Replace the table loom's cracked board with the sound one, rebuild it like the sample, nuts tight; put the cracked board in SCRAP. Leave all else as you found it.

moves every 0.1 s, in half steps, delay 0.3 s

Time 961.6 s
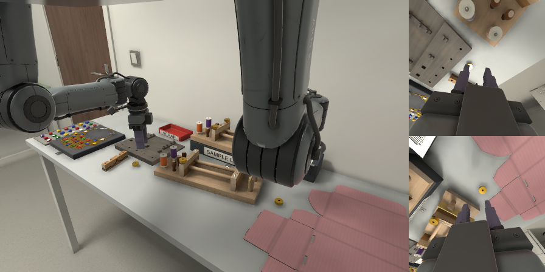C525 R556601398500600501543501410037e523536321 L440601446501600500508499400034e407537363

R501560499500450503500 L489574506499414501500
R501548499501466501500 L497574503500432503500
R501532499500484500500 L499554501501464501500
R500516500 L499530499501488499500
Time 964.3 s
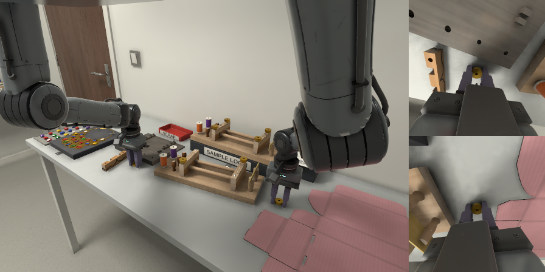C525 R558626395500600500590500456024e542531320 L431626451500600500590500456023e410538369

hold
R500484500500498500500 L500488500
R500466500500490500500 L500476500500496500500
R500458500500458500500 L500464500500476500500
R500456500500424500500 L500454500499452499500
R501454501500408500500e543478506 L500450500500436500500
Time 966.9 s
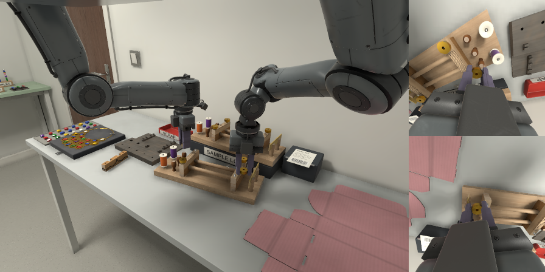C525 R529602402500600500400500504023e559515337 L483602447500600500452500588023e430536387

hold
L500498500500500500500
hold
L500500500
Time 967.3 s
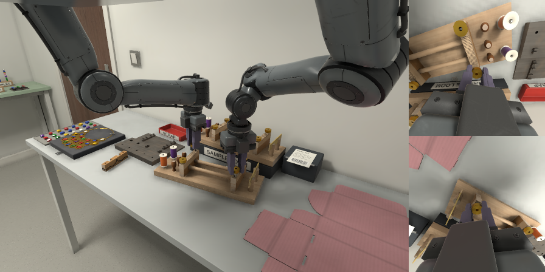C525 R524602403500600500403500475023e558514341 L490602447500600500438500579023e436534388

hold
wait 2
Le483504501
Le472508501
Le473508500
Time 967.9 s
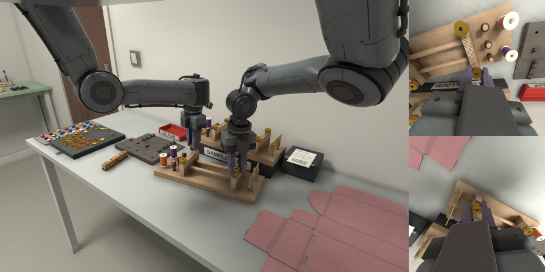C525 R524602403500600500403500476023e558514341 L490602447500600500438500579023e436534388

R500502503 L501502501e483504498
R499506510 L507506507e499500499
R498510514 L512512508e513498498
R499514510 L509512505
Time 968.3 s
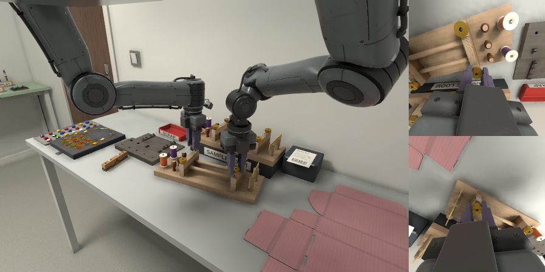C525 R524602403500600500403500476023e558514341 L490602446500600500438500579023e432536388

R500514503 L503512500
R499512499 L500510500
R500506500 L500508500
hold
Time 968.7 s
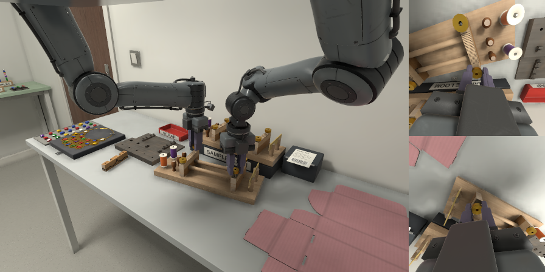C525 R524605406500600499403500476023e557514343 L491605448500600500438500579023e433535388

hold
R501502501503546500500 L500502500500546500500
R501502501503592500500 L500502500500592500500
R501502501500608500500 L500502500500608500500
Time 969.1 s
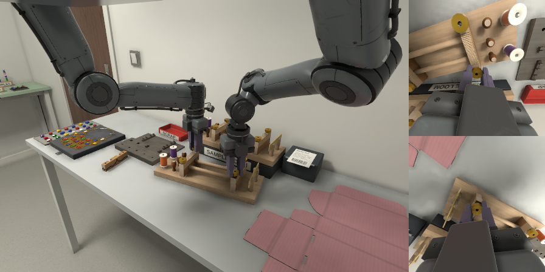C525 R524606405500600499403500476023e556514343 L491606448500600500438500579023e434535387

R501502501500610500500 L500502500500612500500
R501502501500612500500 L500502500500612500500
R501502501500612500500e466530478 L500502500500612500500
R501502501500612500500 L500502500500612500500
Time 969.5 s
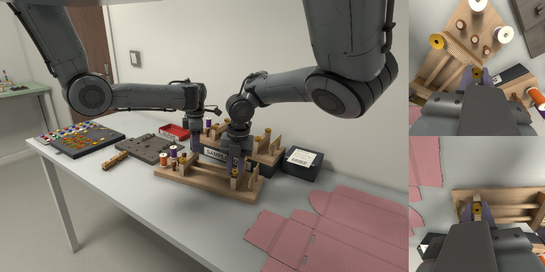C525 R524606405500600500408500539023e554518340 L491606448500600500498500600023e429536388

R501500501500612500500 L500502500500612500500
R501500501500612500500 L500502500500610500500
R501500501500612500500 L500502500500610500500
R501500501500610500500e451528477 L500502500500610500500
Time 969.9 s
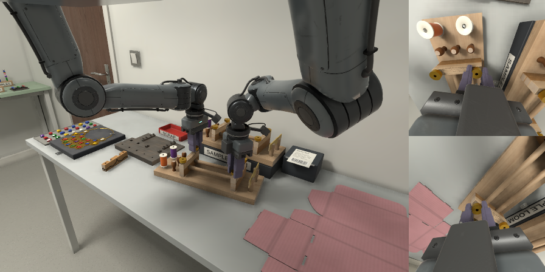C525 R524606405500600500467500595023e547524335 L491606448500600500574500568023e425537389

R500502500500608500500 L500502500500610500500
R500500500500608500500 L500502500500610500500
R500500500500610500500 L500502500500610500500e499496528
R500502500500610500500 L500502500500608500500
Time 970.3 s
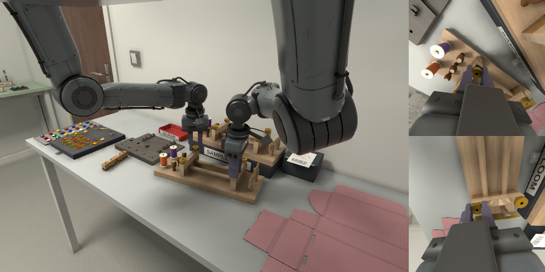C525 R524606405500600500549500587023e538530331 L491606448500600500600500490023e422537391

R500502500500610500500 L500502500500608500500
R500502500500610500500 L500502500500610500500
R500502500500608500500 L500502500500610500500
R500502500500608500500 L500502500500608500500
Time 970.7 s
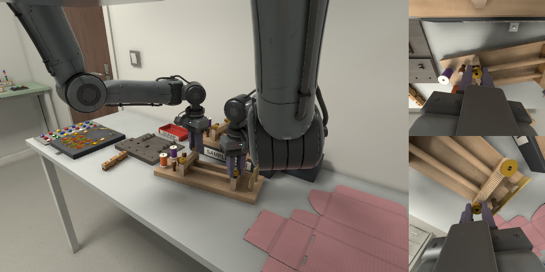C525 R524606405500600500598500521023e526535326 L491606448500600500560500420023e422536396

R500502500500608500500 L500502500501608501500
R500502500500608500500 L500502500500610500500
R500502500500610500500 L500502500500610500500
R500502500500610500500 L500502500501608501500
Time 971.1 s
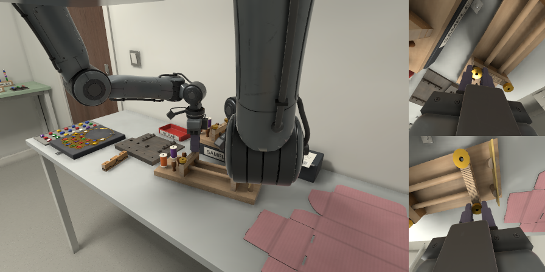C525 R524606405500600500581500442023e518537320 L492606448500600500480500402023e422534404

R500502500500608500500 L499502501500608500500
R499502501500608500500 L499502501500608500500
R499502501500608500500 L499502501501608501500
R499502501500608500500 L500502500500610500500
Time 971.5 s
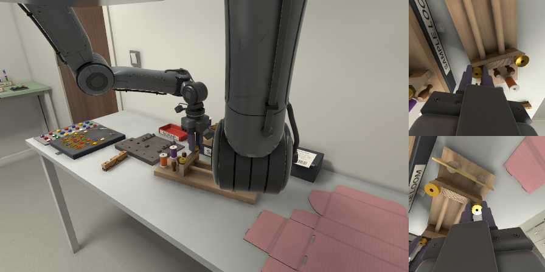C525 R524606405500600500511500401023e514538317 L491606448500600500414500449023e422530416

R500502500500608500500 L500502500500610500500
R500502500500610500500 L500502500501608499500
R500502500500610500500e490498508 L500502500501608499500e499478528
R499502501500608500500 L499502501500610500500
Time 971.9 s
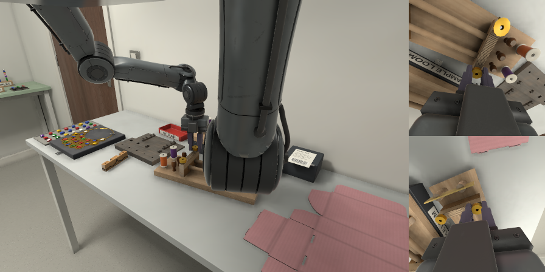C525 R524606405500600500434500425023e511538317 L491606447500600500405500530023e421524427

R500502500500600500510 L500502500500602500510
R500502500500562500500 L500502500500562500500
R500502500500522500500 L500502500500522500500
hold
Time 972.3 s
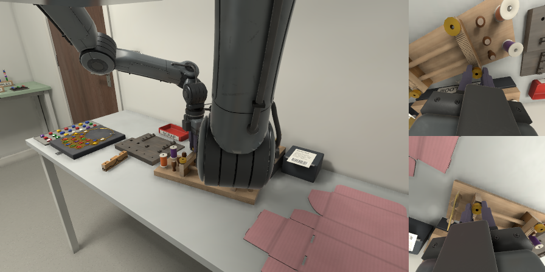C525 R524606405500600500400500498023e508537319 L491606448500600500458500591023e421518434

hold
hold
R499500501500490500500 L501500501500492500500
R499500501500452500500 L501500501500452500500
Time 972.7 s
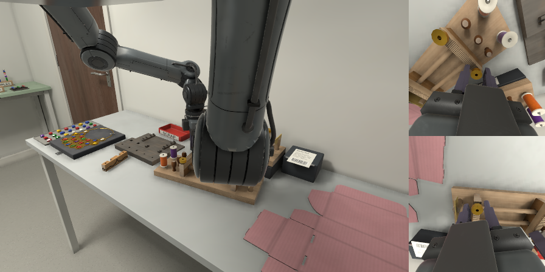C525 R524606405500600500402500517033e507537320 L491606448500600500476500597033e421516436

R501498501500412500500 L500500500500412500500e494524473
R501500499500394500500 L500500497500394500500
R500500497500390500500 L500502497500390500500
R500500500501392501500 L501500501501390501500
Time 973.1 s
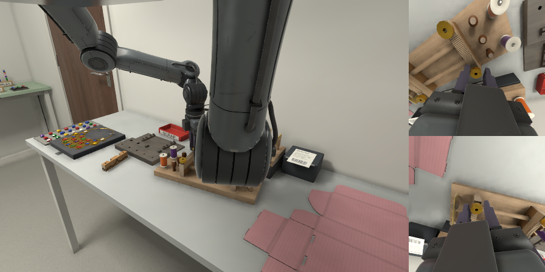C525 R524606406500600500400500492033e508537320 L491606448500600500452500588033e421517435

R500500503501392501500 L500500500501392501500e501526460
R500500500500392500500 L500500500501392499500
R500500500500392500500 L499502499500390500500
R500500500500392500500 L500500500500390500500
